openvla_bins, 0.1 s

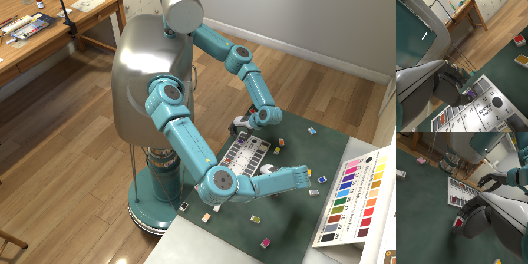R 253 203 1215, -1 66 75, -43 -68 59, 28, tips 15 26 124, 22 68 125, 5 69 125. L 183 15 1375, 0 66 75, 84 41 -36, 31, tips 15 -23 125, 21 -71 126, 4 -69 126. Base. Camera 1102, 1 -66 -75

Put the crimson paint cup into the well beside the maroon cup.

128 128 128 128 128 128 33 128 128 128 128 128 128 128 128 128 128 128 128 128 128 128 66 128 128 128 128 128 128 128 128 128 128 128 128
